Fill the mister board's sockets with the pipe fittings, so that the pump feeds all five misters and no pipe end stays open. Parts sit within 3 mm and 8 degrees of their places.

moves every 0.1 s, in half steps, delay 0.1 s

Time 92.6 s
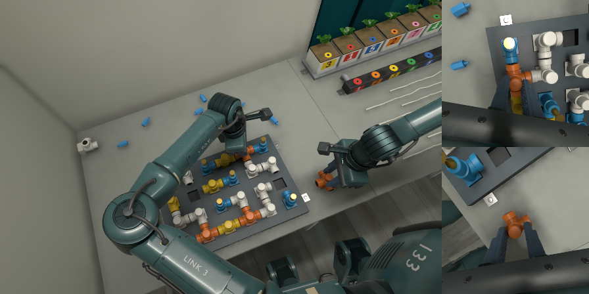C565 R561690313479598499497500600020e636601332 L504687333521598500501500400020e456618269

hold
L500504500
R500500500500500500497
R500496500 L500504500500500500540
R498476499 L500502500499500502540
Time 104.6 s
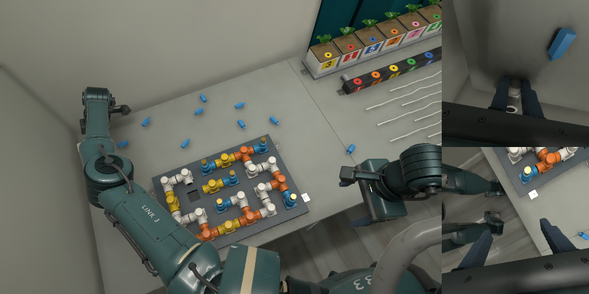C565 R561663288479598499492500600079e644590278 L386700346461591484538500407020e438626291

L500500500
hold
hold
hold
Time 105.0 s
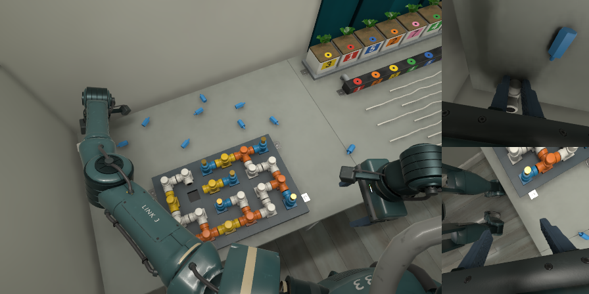C565 R561663288479598499492500600079e644590278 L386700346461591484537500407020e438626291

L500472500
L504442501501500498500
L518426503505502487500
L536428505509506473500
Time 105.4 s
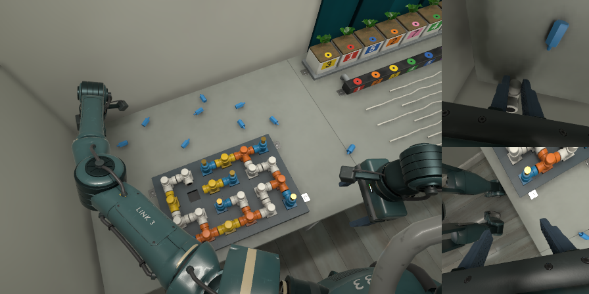C565 R561663288479598499492500600079e644590278 L388689347466593487536500407020e434621287

L551440509511508466500
L565454513514508464500
L573468513512508464500
L577476512512508464500
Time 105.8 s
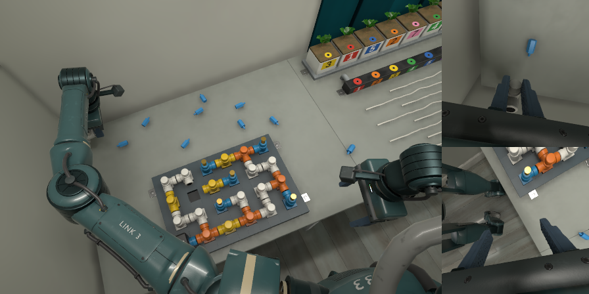C565 R561663288479598499492500600079e644590278 L400680349487599496532500405020e429617280

L581482515512508464500
L581486513512508464500
L581488513510508463500
L583490514510508463500e498498493
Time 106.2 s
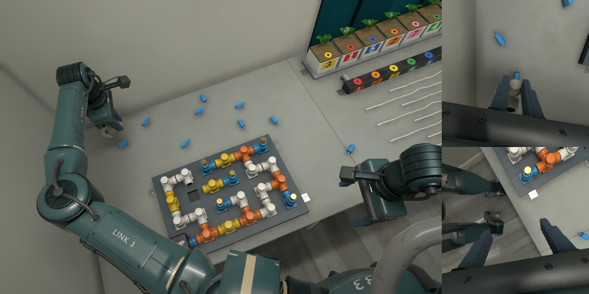C565 R561663288479598499492500600079e644590278 L417677352513599504526500403020e428617277

L585492514510510463500e501498498
L584496512508508463500
L584496512508508463500
L583494514508508463500
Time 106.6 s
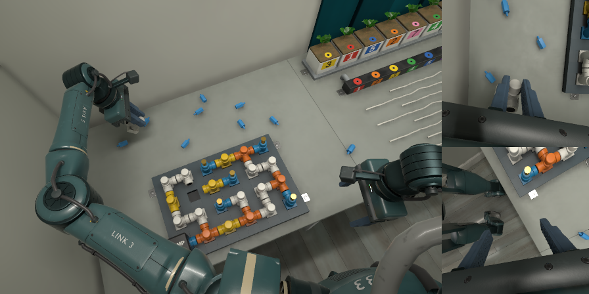C565 R561663288479598499492500600079e643590278 L434676354539592508520500402020e427617277

L584492512508508463500
L582492511508508463500
L582494511508508463500
L582496511506510462500
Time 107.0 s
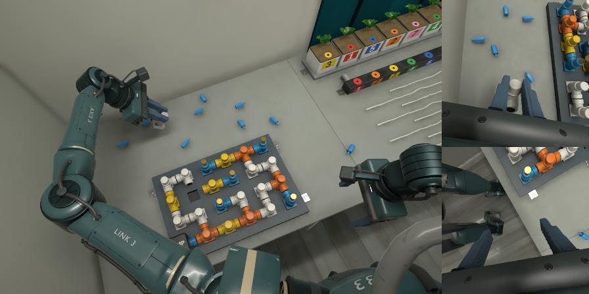C565 R561663288479598499492500600079e643590278 L452674357562578510515501401020e428619278

L582496511504510462500
L580498511504508462500e514512524
L578502508504508462500
L578504510503508464500
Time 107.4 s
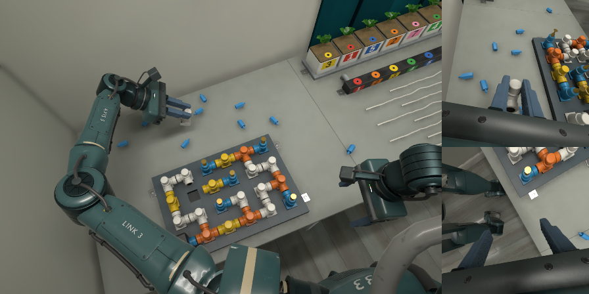C565 R561663288479598499492500600079e644591278 L468674359581558507509500400020e431623283

L575516507503508464500
L566526507503508464500
L545540503501506471500
L522544502500502484500
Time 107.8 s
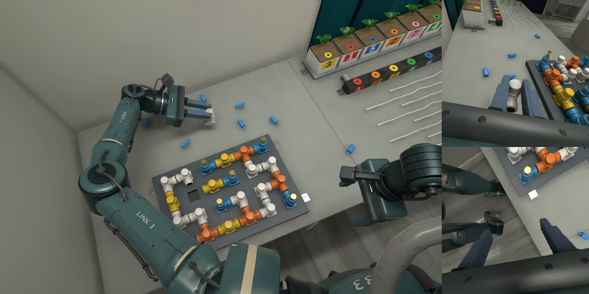C565 R561663288479598499492500600079e644590278 L482679360593536503503500400020e438631290

L506530500
L500510500501500498500
hold
L500500500
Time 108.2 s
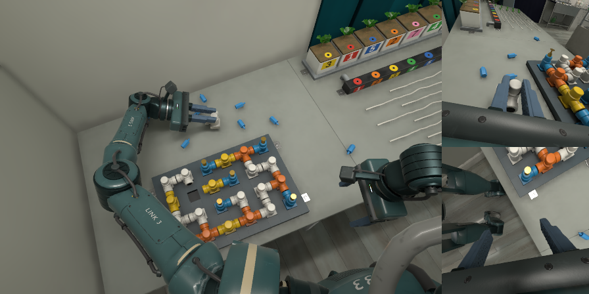C565 R561663288479598499492500600079e644590278 L482683360594533503503500400020e439634291

L500502500
L500512500
L500524500
L502528501
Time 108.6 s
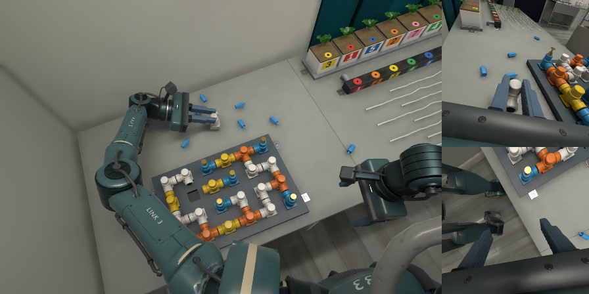C565 R561663288479598499492500600079e644590278 L482686360594533503503500400020e440635292

L500524500
L500514500
hold
hold
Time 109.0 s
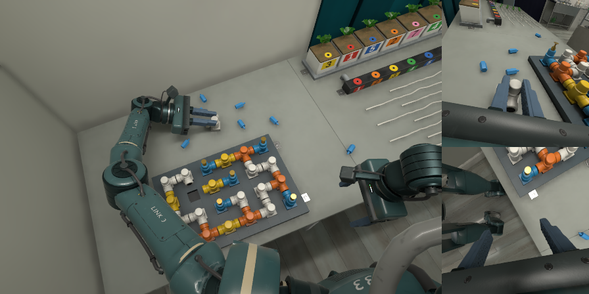C565 R561663288479598499492500600079e644590278 L483688361594533503503500400020e442637293

hold
L501504498499500502528
hold
hold
hold
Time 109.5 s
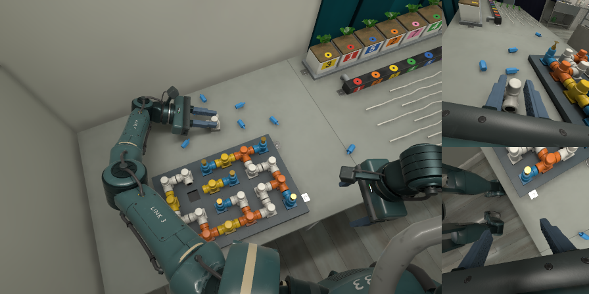C565 R561663288479598499492500600079e644590278 L483688360594534503503500400038e442637292

hold
hold
L487490501
L469470500
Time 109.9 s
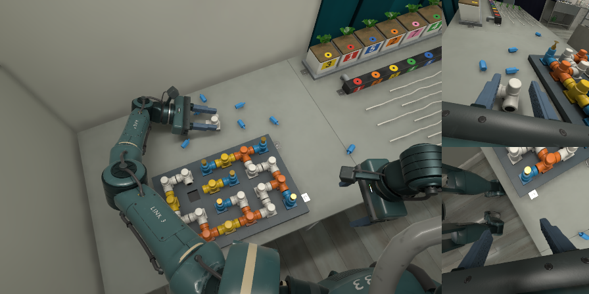C565 R561663288479598499492500600079e644590278 L482688360594534503503500400048e441637292

L465450499
L480442499
L496452499
L500476500
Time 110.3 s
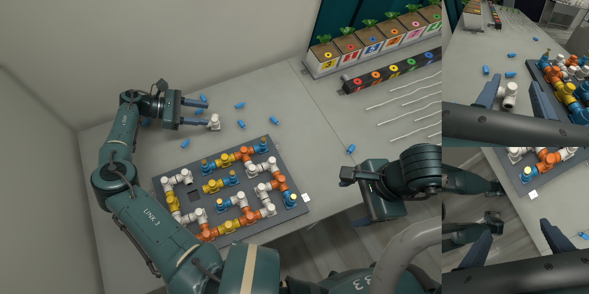C565 R561663288479598499492500600079e644590278 L477678360594534503503500400048e438632290

hold
hold
hold
L506488502500500506532
